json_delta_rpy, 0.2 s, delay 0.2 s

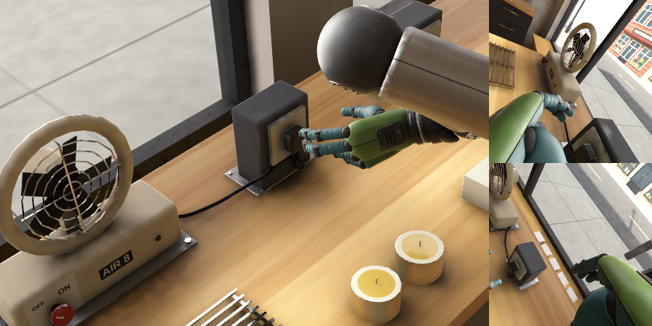R 538 0 1272, 0 0 -100, 92 39 0, 96, tips 15 -12 123, 21 106 124, 4 106 125, -13 107 122, -28 104 102. L 536 161 1064, 92 -17 -35, -16 -99 4, 73, tips 15 -3 124, 24 -91 126, 7 -91 125, -10 -41 65, -21 -39 59. Camera -21 945 1771, 54 -56 -63, -77 -64 -8

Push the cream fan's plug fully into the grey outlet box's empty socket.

{"left": {"position": {"x": -0.1, "y": 0.1, "z": 0.4}, "grip": 0.76}}
